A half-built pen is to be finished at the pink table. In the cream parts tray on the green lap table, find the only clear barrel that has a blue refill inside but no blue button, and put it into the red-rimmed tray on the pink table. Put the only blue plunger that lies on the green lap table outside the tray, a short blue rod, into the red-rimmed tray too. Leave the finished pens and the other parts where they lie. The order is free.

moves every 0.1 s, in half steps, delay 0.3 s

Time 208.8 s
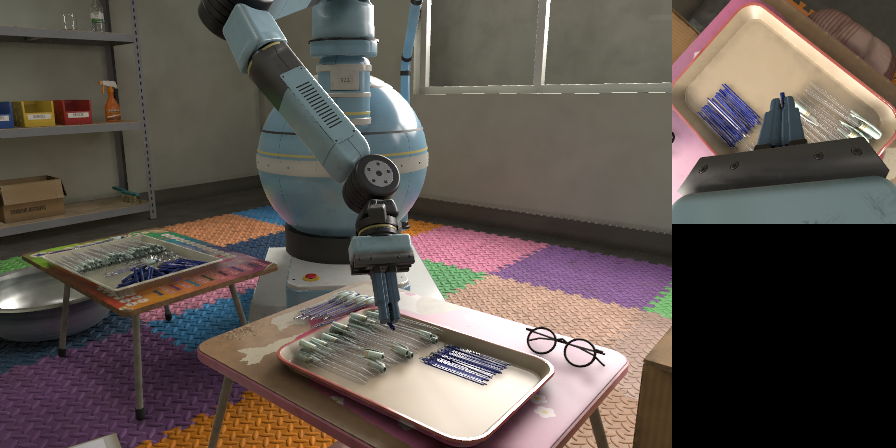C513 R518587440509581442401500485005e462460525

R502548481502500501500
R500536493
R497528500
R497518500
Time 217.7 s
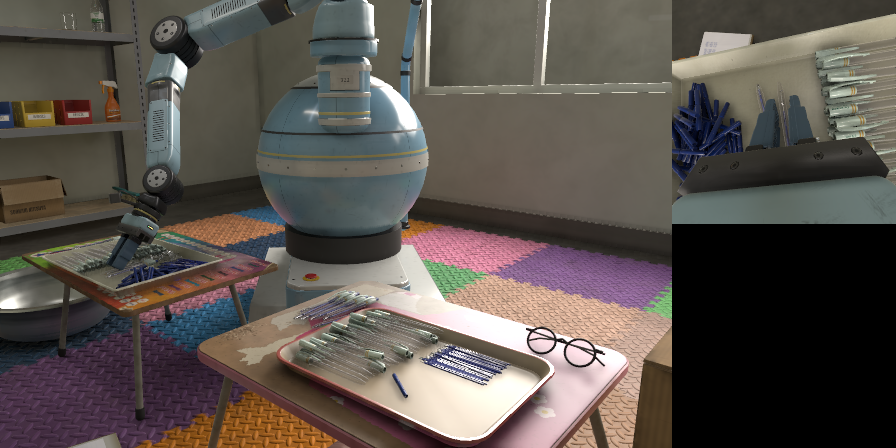C513 R365602568457576451425500566017e389469661

hold
hold
hold
hold
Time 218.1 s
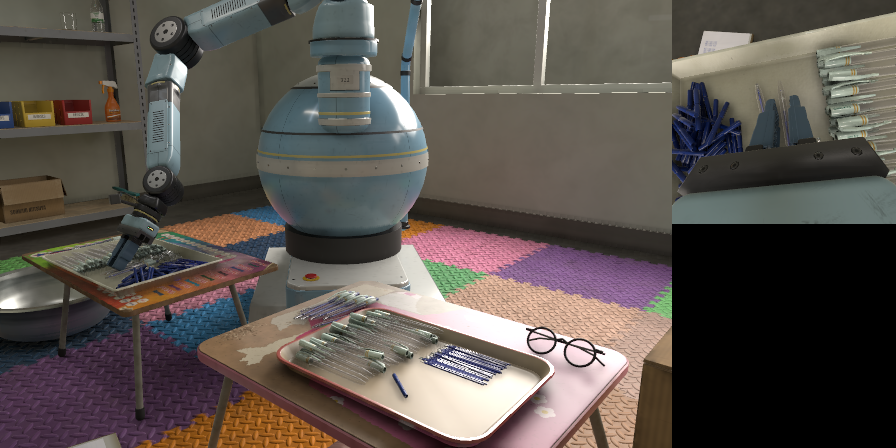C513 R365602568457576451425500566017e389469660

hold
hold
hold
hold
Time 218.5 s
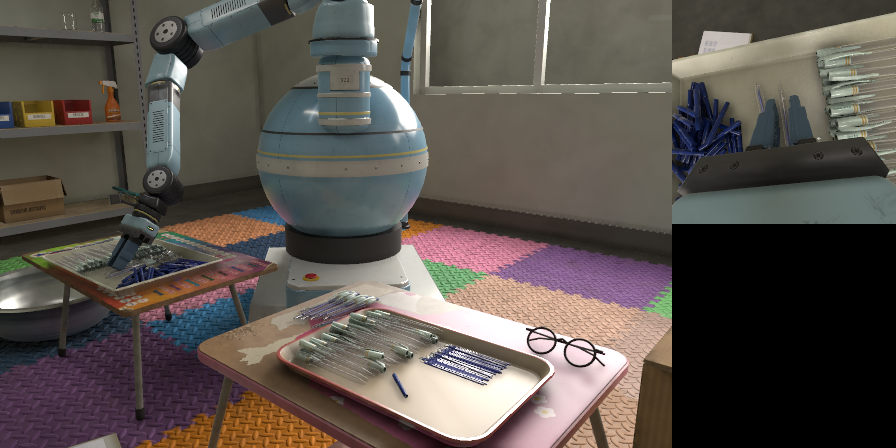C513 R365602568457576451425500566017e389469660

hold
hold
hold
hold
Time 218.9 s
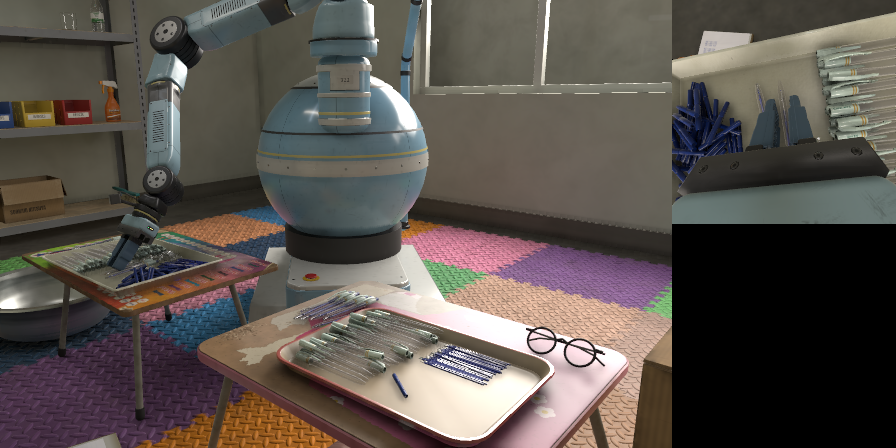C513 R365602568457576451425500566017e389469660

hold
R500502500500500500496
hold
hold
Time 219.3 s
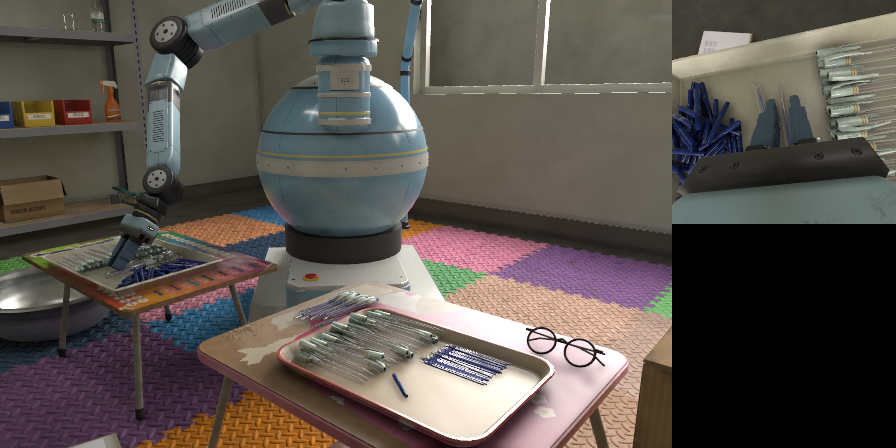C513 R365602568457576451425500566017e389469660

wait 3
R500502500500500500495
hold
hold
R499502502500500500497
